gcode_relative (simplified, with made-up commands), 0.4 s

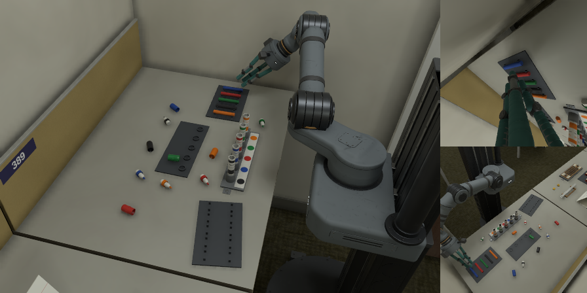R 465 -532 821, 67 6 -74, -73 -13 -68, 24. Base. Camera 223 851 1705, 17 -73 -66, -97 -26 3

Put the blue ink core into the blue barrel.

G91 G1 X-5.3 Y-9.1 Z-6.2 A3.0 B-5.9 C-3.7 S24.3
